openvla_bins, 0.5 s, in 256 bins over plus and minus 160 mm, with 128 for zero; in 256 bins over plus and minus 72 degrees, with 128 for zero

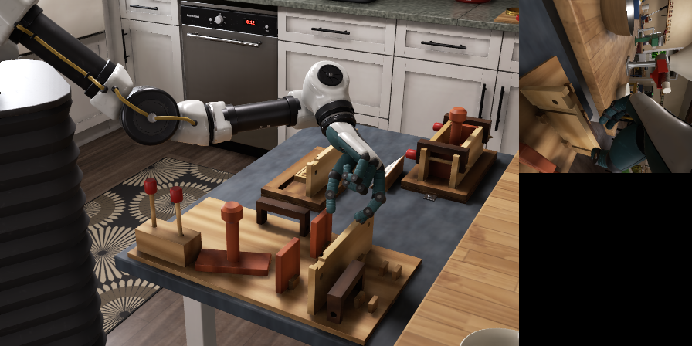R 142 59 1042, -34 92 -17, 85 23 -48, 37, tips 15 21 125, 23 73 126, 7 73 126, -10 40 66, -21 39 60. Base. Camera 638, -1 -90 -43

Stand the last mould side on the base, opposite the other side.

127 133 120 124 127 130 99 128 128 128 128 128 128 128 128 128 128 128 128 128 128 128 128 128 128
